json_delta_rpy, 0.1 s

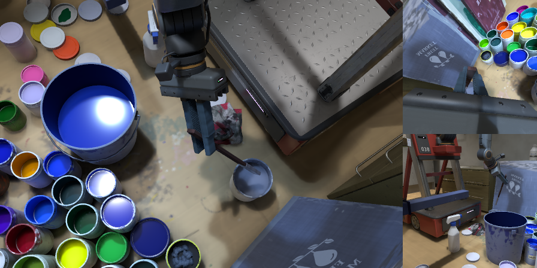R 561 173 399, 21 70 -68, 47 -69 -56, 17. Camera 739 322 1172, -23 -22 -95, -83 56 7

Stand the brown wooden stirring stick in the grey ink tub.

{"arm": {"position": {"x": -2.1, "y": 3.3, "z": -7.0}, "rotation": {"roll": -0.2, "pitch": -0.6, "yaw": 0.3}, "grip": 0.00}}
